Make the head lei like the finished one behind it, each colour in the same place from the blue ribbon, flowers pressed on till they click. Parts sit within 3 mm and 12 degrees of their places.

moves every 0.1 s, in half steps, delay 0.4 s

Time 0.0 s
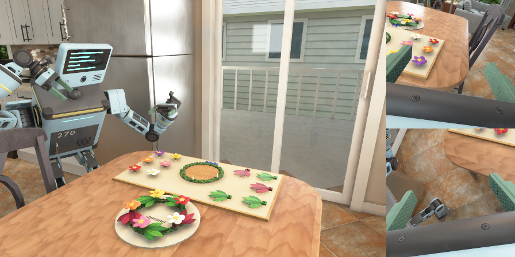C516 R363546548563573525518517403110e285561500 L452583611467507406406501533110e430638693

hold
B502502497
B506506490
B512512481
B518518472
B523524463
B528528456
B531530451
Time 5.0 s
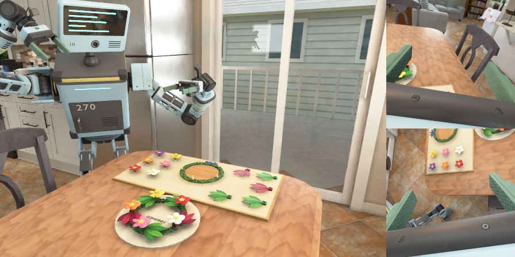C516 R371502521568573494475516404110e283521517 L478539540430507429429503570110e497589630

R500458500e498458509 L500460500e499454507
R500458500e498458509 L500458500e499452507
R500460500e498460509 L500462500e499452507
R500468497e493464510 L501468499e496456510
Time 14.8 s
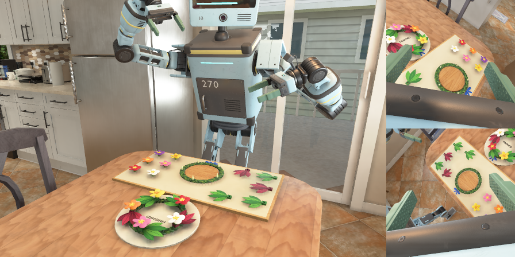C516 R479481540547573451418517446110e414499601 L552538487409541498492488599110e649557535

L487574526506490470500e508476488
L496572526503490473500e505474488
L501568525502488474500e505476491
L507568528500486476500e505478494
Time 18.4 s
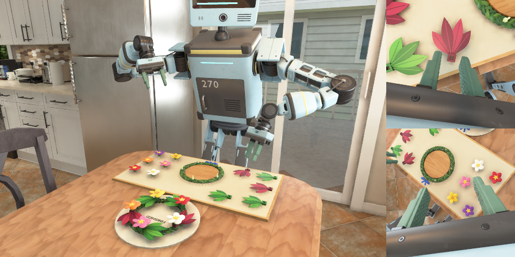C516 R462540540530581450408510461066e404527623 L560610515462589474445501583028e655539531

R456638501505510507500
R459632501505510510500
R466610502503510508500
R475586501503508506500
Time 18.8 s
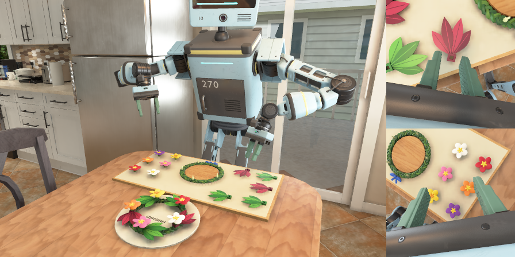C516 R452571540520585451405505470066e404536633 L560610515462589474445501583028e655540531

R482558500
R490532499500502503500
R494514500
hold
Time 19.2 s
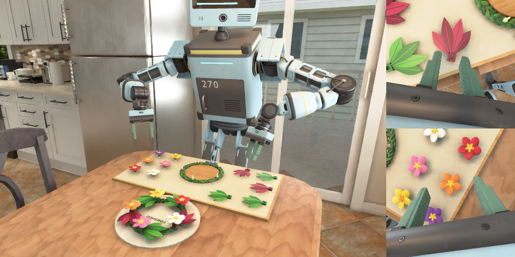C516 R444598540512587452403501477066e406545638 L560610515462589474445501583028e655540531

hold
hold
L494512500e491504492
Re497494497 L489526501
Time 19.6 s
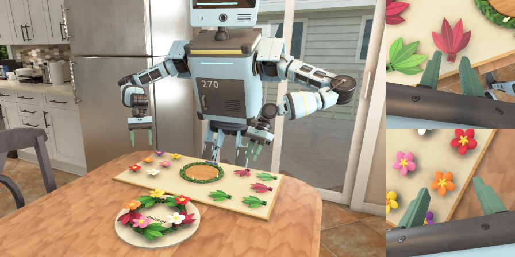C516 R442604540510587453402500478066e408548638 L560610515462589474445501583028e655540531

L487536499
L489542501501498499500
R501502501 L493542502
L499534501500500500500
L500520500
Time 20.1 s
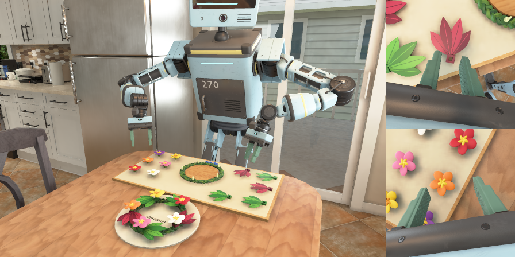C516 R442604540510587453402500478066e407548638 L559613515462589474445501583028e653541529

L500512500
hold
hold
L500500500500500500484
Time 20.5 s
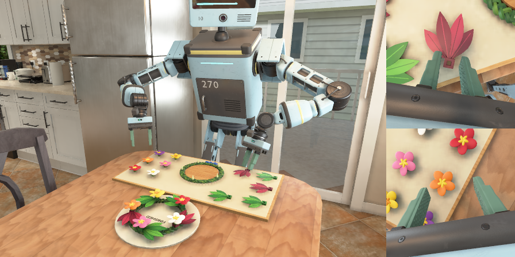C516 R442604540510587453402500478066e407548638 L557621516463589475444500583028e650546529

hold
hold
hold
hold
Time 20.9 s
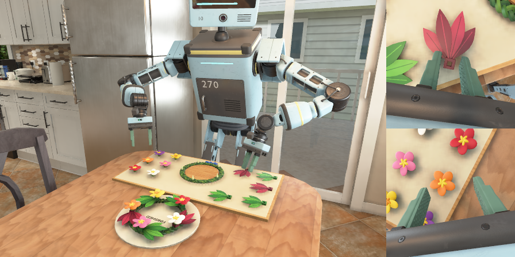C516 R442604540510587453402500478066e407548638 L557623516463589475444500583028e650547529

L500500500500500500496
hold
hold
L500480500
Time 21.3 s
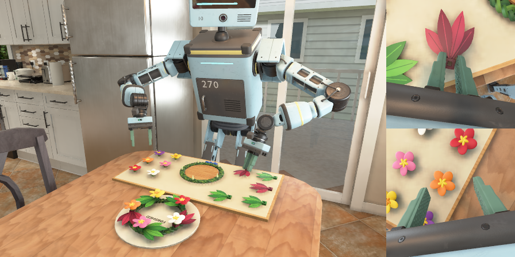C516 R442604540510587453402500478066e407548638 L557623516463589475444500583015e650547529

L497458500500498500500
L483438498500492500496
L460430499500486500508
L429448498500474500500e429532460
L404478499500462500500e389560453
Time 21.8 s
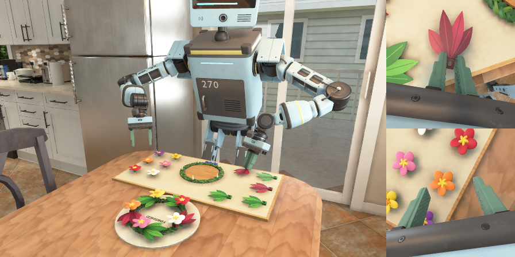C516 R442604540510587453402500478066e407548638 L557620515463589474444500583013e650546529

L391494499500456500500
L390498500499456499500
L392500500499456499500
L394500501500458500500e354540495
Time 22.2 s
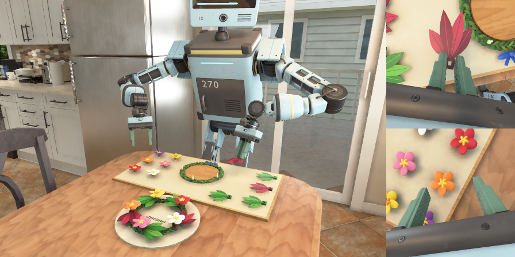C516 R442604540510587453402500478066e407548638 L546608515467589469432500574013e644548524

L395504503500458500500e359510492
L402510504499462501500e366482490
L419514503499468501500e391470493
L438518500500474500500e413472497
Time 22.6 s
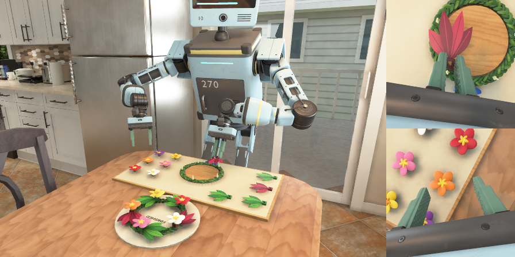C516 R442604540510587453402500478066e407548638 L523608515479589460412500547013e612563519

L457514499500482500500e441480500
L473510500500490500500e465488503
L489506501e485494502
hold
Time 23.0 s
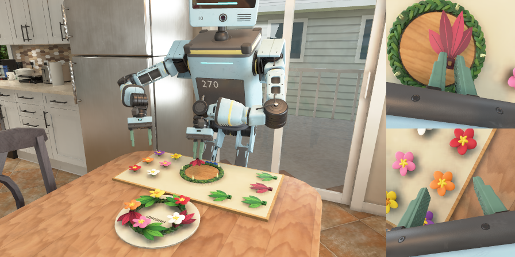C516 R442604540510587453402500478066e407547638 L503610515491589456402501522013e584561517

hold
L500500500
L497500500
L486500498e487488496
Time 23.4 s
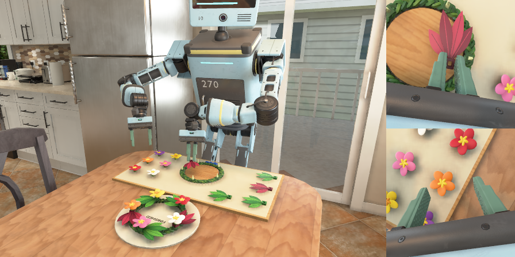C516 R442604540510587453402500478066e407547638 L498612515494589455401501515013e575558518

L473500494500500503500e473476494
L463500491e467480500
L460502491
L467506492
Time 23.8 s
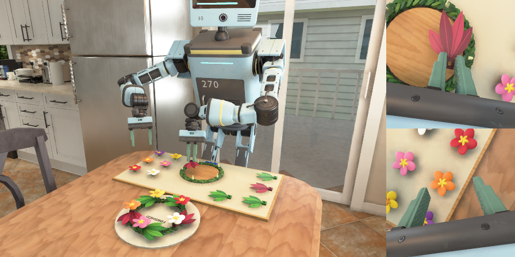C516 R442604540510587453402500478066e407547638 L498613515494589455401501515013e575558518

L480510495499498501500
L491514498
L499516499
L500516500
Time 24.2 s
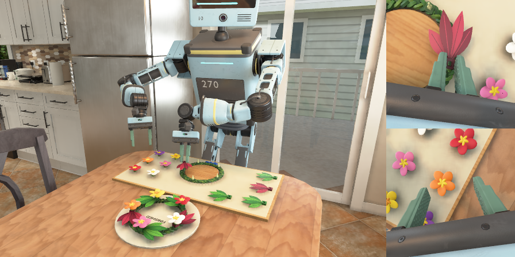C516 R442604540510587453402500478066e407548638 L490613514493589455401500515013e568555518

L500518500
L500518500
L500516500
L500514500
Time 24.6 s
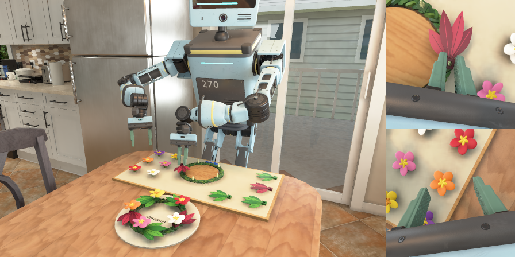C516 R442604540510587453402500478066e407548638 L488616513493589455401499514013e566556520

L500516500
hold
hold
R504508498 L500502500500500500510
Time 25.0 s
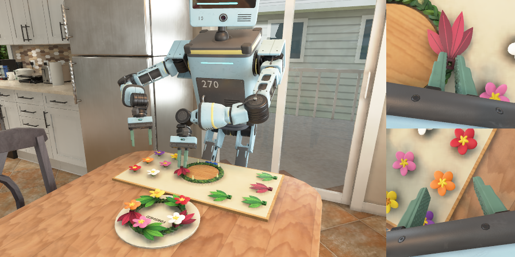C516 R442604540510587453402500478066e407547638 L488619513493589454401499514014e565557521

R510516495 L500500500500500500509
R515526495
R518530495 L499494499
R518528495 L499480499
R515524495 L503460497500504500500
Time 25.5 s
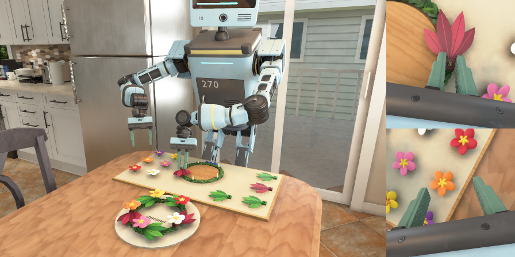C516 R442605540510587453402500478066e407548638 L488620513493589455401499514018e565558521

R511518497 L512444484500516500500
R506510497 L524440468500532500504
R504504498 L538460448500550500500
L549486437500562500500
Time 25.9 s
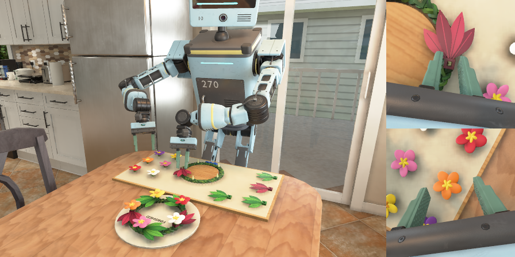C516 R446610538510587453402500478066e409552635 L488619513493589455401499514024e565557521

L552502434500568500500e607462465
L552502436499568501500e602460474
L551500438499566501500
L551500441500566500500
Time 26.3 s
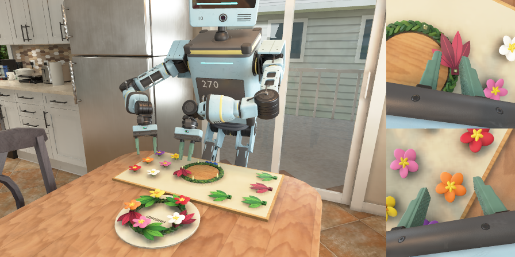C516 R448613538510587453402500479066e410554634 L493607506482589457407499537028e577550512

L545500447500560500500e558456493
L543500452499552501500e542460495
L540498455499548501500
L542502457500548500500
